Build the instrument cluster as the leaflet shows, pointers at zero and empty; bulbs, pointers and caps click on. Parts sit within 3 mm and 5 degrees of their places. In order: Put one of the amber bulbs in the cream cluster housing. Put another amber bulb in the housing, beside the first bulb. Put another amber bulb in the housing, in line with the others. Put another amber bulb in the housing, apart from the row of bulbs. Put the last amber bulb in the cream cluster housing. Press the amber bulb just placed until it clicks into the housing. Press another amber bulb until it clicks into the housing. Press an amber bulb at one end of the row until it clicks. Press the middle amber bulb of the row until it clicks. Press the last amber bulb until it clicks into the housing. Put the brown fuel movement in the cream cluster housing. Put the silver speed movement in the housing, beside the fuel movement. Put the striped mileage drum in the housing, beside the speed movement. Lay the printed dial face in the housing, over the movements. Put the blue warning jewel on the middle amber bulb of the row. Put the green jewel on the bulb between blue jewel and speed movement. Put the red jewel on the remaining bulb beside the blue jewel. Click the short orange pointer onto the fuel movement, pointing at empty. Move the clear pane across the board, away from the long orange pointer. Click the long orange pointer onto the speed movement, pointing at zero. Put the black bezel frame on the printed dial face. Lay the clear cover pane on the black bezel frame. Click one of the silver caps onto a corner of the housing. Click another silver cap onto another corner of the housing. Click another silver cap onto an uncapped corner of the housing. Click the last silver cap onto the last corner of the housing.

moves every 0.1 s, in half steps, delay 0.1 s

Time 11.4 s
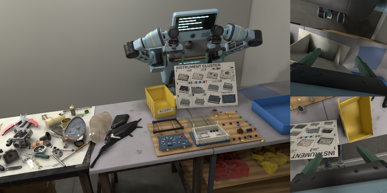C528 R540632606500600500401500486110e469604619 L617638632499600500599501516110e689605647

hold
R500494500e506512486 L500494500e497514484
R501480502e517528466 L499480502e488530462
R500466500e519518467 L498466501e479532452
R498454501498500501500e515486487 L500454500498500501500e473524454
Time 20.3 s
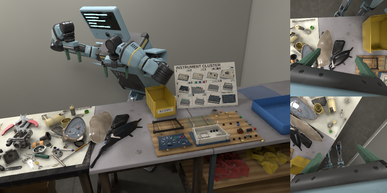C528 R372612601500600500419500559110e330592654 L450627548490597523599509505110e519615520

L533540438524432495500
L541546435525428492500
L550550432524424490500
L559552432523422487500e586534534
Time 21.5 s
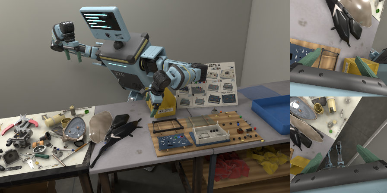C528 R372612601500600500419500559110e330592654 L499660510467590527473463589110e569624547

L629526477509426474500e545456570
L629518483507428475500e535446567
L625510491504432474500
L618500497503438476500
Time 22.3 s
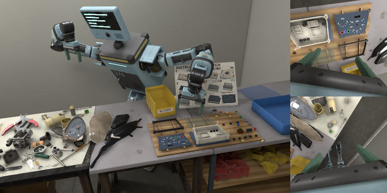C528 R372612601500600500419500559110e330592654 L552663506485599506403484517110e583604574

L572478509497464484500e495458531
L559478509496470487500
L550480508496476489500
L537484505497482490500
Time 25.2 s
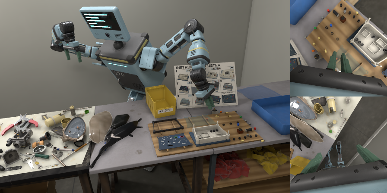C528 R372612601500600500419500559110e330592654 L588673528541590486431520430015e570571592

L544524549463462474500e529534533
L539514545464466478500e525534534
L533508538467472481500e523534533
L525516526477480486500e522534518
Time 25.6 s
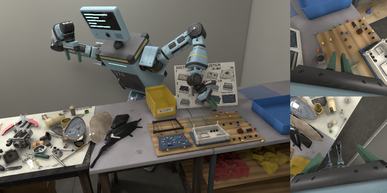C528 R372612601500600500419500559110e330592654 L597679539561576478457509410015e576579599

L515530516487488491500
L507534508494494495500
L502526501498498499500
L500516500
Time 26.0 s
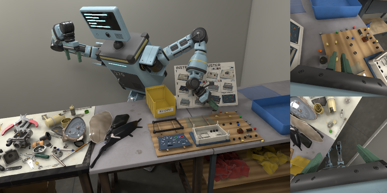C528 R372612601500600500419500559110e330592654 L601685543569569476467500406015e581587600

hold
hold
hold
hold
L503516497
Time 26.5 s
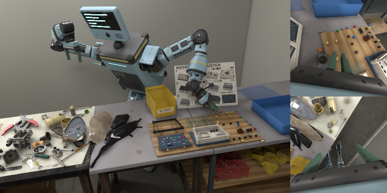C528 R372612601500600500419500559110e330592654 L601686543569568476467499406015e582588599

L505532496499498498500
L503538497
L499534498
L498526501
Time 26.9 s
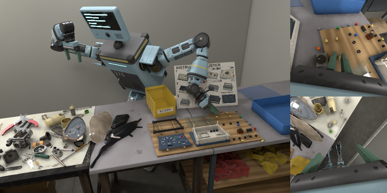C528 R372612601500600500419500559110e330592654 L602693542569568476468499405015e583592596

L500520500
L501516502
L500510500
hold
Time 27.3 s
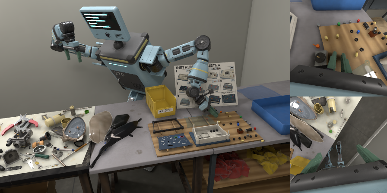C528 R372612601500600500419500559110e330592654 L602697543570568476468499405015e584596593

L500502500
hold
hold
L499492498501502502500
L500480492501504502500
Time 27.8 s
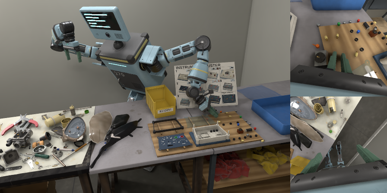C528 R372612601500600500419500559110e330592654 L602697542570568476468499405015e585596592

L499470477500512500500
L499470463500520500500
L501482448500526500500
L500494439500530500500
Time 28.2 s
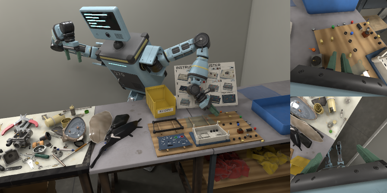C528 R372612601500600500419500559110e330592654 L601692538567568470460500408015e583592595

L500500452500524500500
L498500473500514500500
L498502488
L499506496
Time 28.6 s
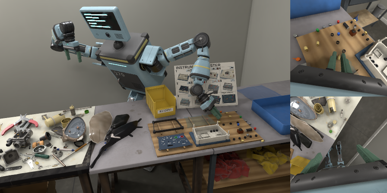C528 R372612601500600500419500559110e330592654 L601691528561568460445500417015e583592593

L500506500
hold
hold
hold
hold
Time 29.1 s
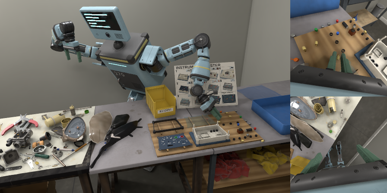C528 R372612601500600500419500559110e330592654 L601692527561568459444500417015e583593593

L499512498500498500503
L499522496500494500500
L499522498
L500516500
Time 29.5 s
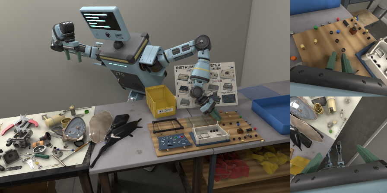C528 R372612601500600500419500559110e330592654 L601696527562568461447500415018e584596590

L500512500
L500508500
L500504500
hold
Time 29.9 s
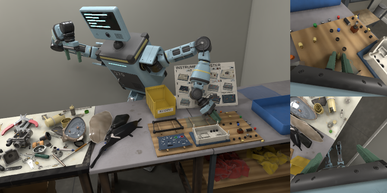C528 R372612601500600500419500559110e330592654 L601697527562568461447500415018e584597589

hold
L500502500500500500492
hold
L500502500500500500495
L500502500500500500496
hold
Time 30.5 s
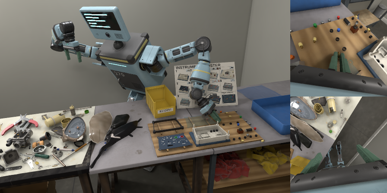C528 R372612601500600500419500559110e330592654 L601697527562568461447500415009e584597589

hold
L500496500500500500497
L500486500500500500497
L499466498506504498497
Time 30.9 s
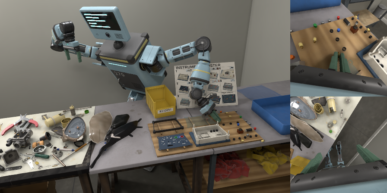C528 R372612601500600500419500559110e330592654 L601697527562568461447500415008e584597589

L496442495513510494497
L495430491522516489497
L493432485533524486497
L492448480543532483497
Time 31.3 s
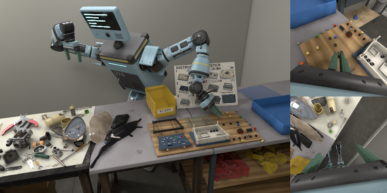C528 R372612601500600500419500559110e330592654 L600682525563569465437518424008e579584590

L489468478549536481497
L489486478552538480497
L491496478552540480497
L490500476553540482497
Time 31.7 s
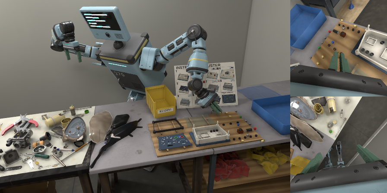C528 R372612601500600500419500559110e330592654 L598677520565571473426549453008e572577582

L489502478552538484497
L489500478552540486497e462490445
L489500478553540488497e463492449
L489500476555540489497
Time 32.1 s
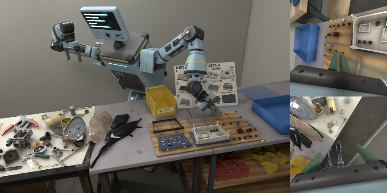C528 R372612601500600500419500559110e330592654 L595678515567573484427568506008e562574566

L489500478554540492500
L489500478554542492500
L491500478555542494497
L491500478555540496497
